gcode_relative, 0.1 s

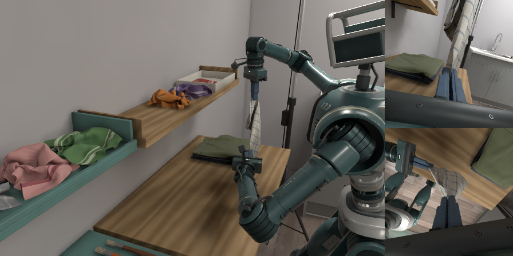R 398 -186 1192, -4 -4 -100, 68 -74 0, 2. L 385 -110 971, 16 -98 6, -99 -16 0, 3. Base. Camera 116 1093 1509, 38 -86 -33, -91 -40 1

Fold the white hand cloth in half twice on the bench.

T1 G91 G1 X-0.2 Y2.1 Z-2.6 A0.0 B0.2 C-3.7 S0.0
T2 G91 G1 X-0.2 Y8.2 Z1.2 A2.0 B0.4 C-0.6 S0.0
